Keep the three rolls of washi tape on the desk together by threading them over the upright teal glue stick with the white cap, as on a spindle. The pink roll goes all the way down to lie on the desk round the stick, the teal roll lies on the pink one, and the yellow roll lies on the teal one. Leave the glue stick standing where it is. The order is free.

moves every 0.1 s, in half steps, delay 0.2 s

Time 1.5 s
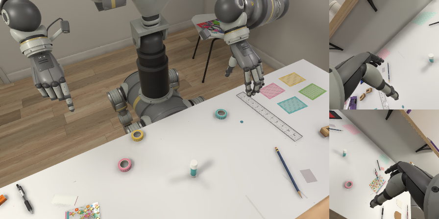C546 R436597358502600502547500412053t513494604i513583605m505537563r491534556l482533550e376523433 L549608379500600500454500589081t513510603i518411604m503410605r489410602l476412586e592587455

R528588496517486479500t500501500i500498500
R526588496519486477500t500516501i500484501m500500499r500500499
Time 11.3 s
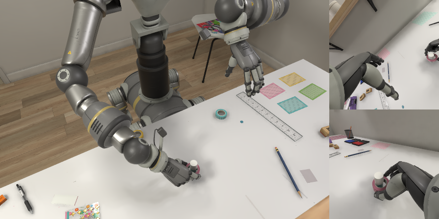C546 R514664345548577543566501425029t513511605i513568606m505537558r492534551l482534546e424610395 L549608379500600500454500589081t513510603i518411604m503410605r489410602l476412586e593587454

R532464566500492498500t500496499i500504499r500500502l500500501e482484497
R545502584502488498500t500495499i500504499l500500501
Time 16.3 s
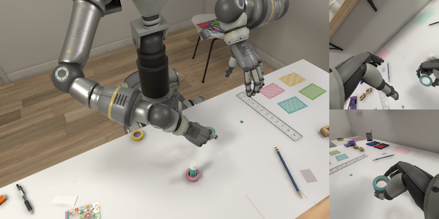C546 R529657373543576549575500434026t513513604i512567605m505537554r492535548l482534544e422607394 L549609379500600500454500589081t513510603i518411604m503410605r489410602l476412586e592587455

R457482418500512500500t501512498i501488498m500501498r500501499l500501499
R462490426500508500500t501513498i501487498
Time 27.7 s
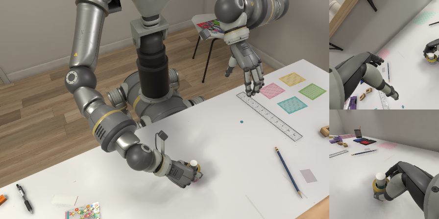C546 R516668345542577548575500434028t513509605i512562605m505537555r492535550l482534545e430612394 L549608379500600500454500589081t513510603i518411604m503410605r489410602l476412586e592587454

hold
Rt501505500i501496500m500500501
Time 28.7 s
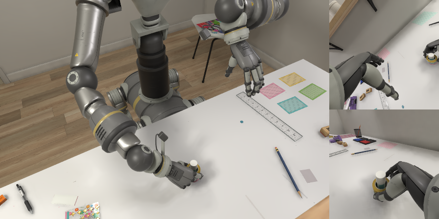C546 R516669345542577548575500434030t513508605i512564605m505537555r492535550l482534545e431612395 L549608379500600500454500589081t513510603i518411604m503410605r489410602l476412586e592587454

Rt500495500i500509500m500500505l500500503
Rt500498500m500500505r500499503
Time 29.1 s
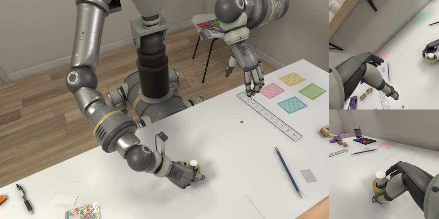C546 R516669345542577548575500434043t513500605i512575606m505537559r492534553l482534547e431612395 L549608379500600500454500589081t513510603i518411604m503410605r489410602l476412586e592587454

R491484490
R481468479
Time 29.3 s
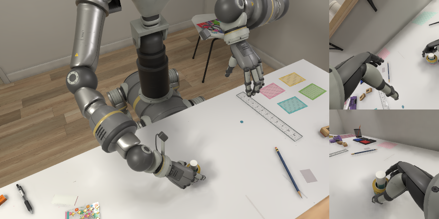C546 R516669345542577548575500434043t513501605i512576606m505537561r492534554l482534548e431612395 L549608379500600500454500589081t513510603i518411604m503410605r489410602l476412586e592587454

R464450472l501499502e471470486
R450438473e459464486
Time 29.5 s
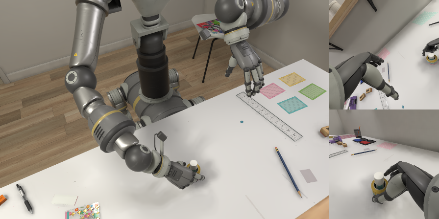C546 R515667344542577548575500434042t513502605i512576606m505537562r492534555l482534549e430612394 L549608379500600500454500589081t513510603i518411604m503410605r489410602l476412586e592587454

R437434482l500499501e442464495
R428438494e430466504
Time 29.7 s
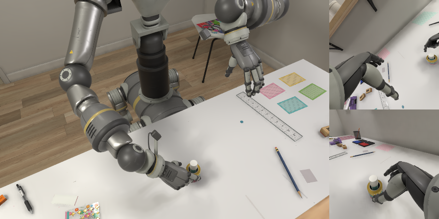C546 R510660340542577548575500434042t513502605i512576606m505537562r492534556l482533550e427609393 L549608379500600500454500589081t513510603i518411604m503410605r489410602l476412586e592587454

R424442500
R428448504
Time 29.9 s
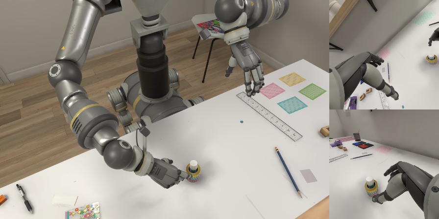C546 R503653339542577548575500434041t513502605i512576606m505537562r492534556l482533550e421604392 L549608379500600500454500589081t513510603i518411604m503410605r489410602l476412586e592587455

R440458508
R458468506
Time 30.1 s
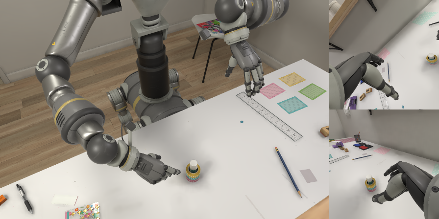C546 R496648339542577548575500434041t513502605i512576606m505537562r492534556l482533550e413601393 L549608379500600500454500589081t513510603i518411604m503410605r489410602l476412586e592587455

R478484503
hold
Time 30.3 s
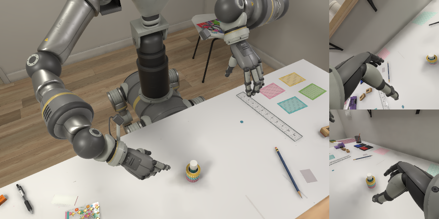C546 R488642340542577548575500434041t513502605i512576606m505537562r492534556l482533550e407598395 L549608379500600500454500589081t513510603i518411604m503410605r489410602l476412586e592587455

hold
hold
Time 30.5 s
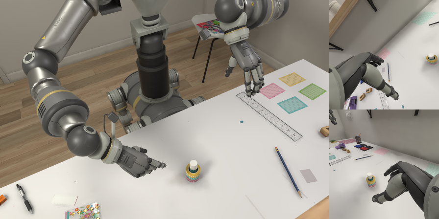C546 R487641340542577548575500434041t513502605i512576606m505537562r492534556l482533550e404596396 L549608379500600500454500589081t513510603i518411604m503410605r489410602l476412586e592587455

hold
hold
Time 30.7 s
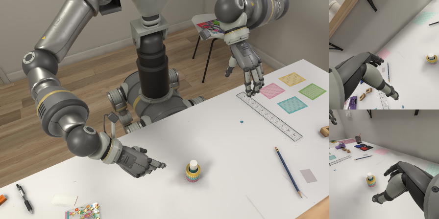C546 R486641340542577548575500434041t513502605i512576606m505537562r492534556l482533550e404597396 L549609379500600500454500589081t513510603i518411604m503410605r489410602l476412586e592587455

hold
hold
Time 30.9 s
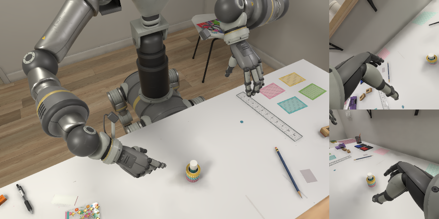C546 R487641340542577548575500434041t513502605i512576606m505537562r492534556l482533550e404597395 L549608379500600500454500589081t513510603i518411604m503410605r489410602l476412586e592587455

hold
hold
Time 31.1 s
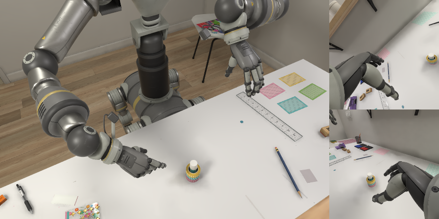C546 R487641340542577548575500434041t513502605i512576606m505537562r492534556l482533550e404597395 L549608379500600500454500589081t513510603i518411604m503410605r489410602l476412586e592587455

hold
hold
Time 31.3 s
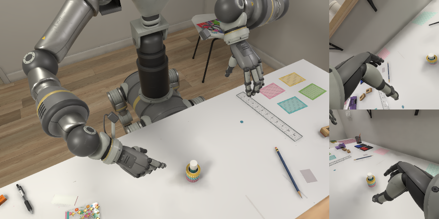C546 R487641340542577548575500434041t513502605i512576606m505537562r492534556l482533550e404597395 L549608379500600500454500589081t513510603i518411604m503410605r489410602l476412586e592587455

hold
hold
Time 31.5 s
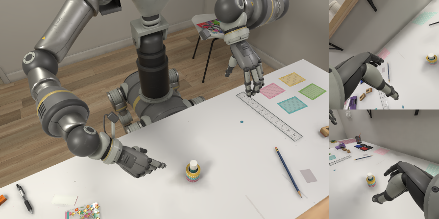C546 R487641340542577548575500434041t513502605i512576606m505537562r492534556l482533550e404597395 L549608379500600500454500589081t513510603i518411604m503410605r489410602l476412586e592587455

hold
hold
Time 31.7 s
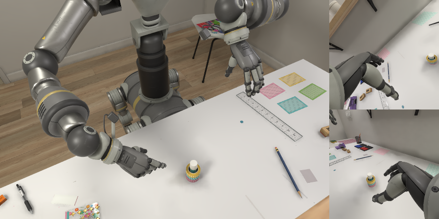C546 R487641340542577548575500434041t513502605i512576606m505537562r492534556l482533550e404597395 L549608379500600500454500589081t513510603i518411604m503410605r489410602l476412586e592587455

hold
hold
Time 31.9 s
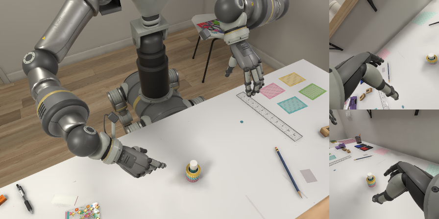C546 R487641340542577548575500434041t513502605i512576606m505537562r492534556l482533550e404597395 L549608379500600500454500589081t513510603i518411604m503410605r489410602l476412586e592587455

done
